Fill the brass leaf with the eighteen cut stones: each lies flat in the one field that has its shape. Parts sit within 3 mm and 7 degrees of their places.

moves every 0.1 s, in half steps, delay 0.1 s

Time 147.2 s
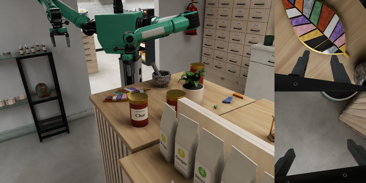C525 R362580625500600500595500468110e321499705 L491610554500600500543500590045e580542578

L621456475500466500500
L621456475500466498500e576508574
L619456473502468498500e565508570
L617456474502468498500
L619456473500466498500
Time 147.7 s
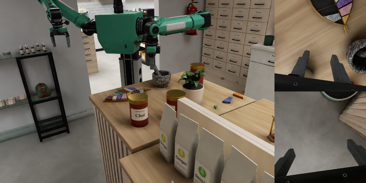C525 R362580625500600500595500468110e321499704 L522599547499600501514499599045e601545597

L621458473500466498500
L623468473500466498500
L623482473500466498500
L625494472500466498500
L627498470500464498500
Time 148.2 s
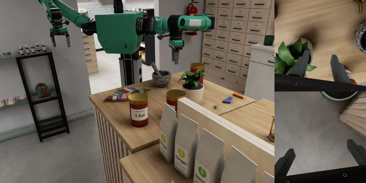C525 R362580625500600500595500468110e321499704 L554592539499600501483499599045e610552612

L627498472500464498500
L625498472498464498500
L627498472498464498500
L625498472500466498500
L621498473500466498500
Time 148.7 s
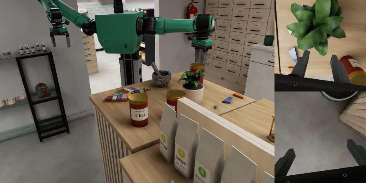C525 R362580625500600500595500468110e321499704 L588592531499600501452499588045e614556619

L615504474500468498500
L594528478500474498500
L570554484497480496500
L553586487497484496500
L547608490500486498500
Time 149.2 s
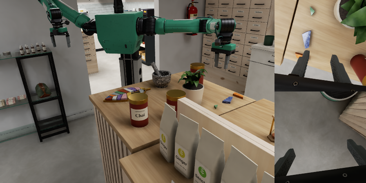C525 R362580625500600500595500468110e321499704 L611603526499600500434499575045e614556619

L545620490500488500500
L543618492498488500500
Re501500496 L543614492498488498500e487498472
L539602493498490498500
L529576493498492498500
